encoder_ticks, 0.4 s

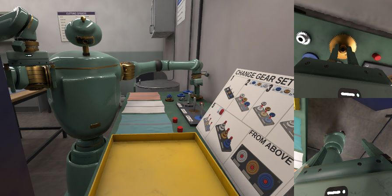R joints 127 60 -67 132 -109 145 -156, 332 -243 220, 0 0 -100, 0 -100 0, 110. L joints 96 108 -81 85 122 -104 67, 312 706 41, 5 9 -99, 84 -55 -1, 26. Torso joints 201. Base. Camera 1017 -241 322, -79 56 -26, 58 81 -1
3498,2736,1283,3552,810,3701,271,110,3140,3274,1131,3012,3435,860,2809,26,201,0,0,2048

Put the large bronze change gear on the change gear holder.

3496,2739,1283,3554,810,3700,270,110,3126,3252,1281,3008,3526,659,2928,14,201,0,0,2048
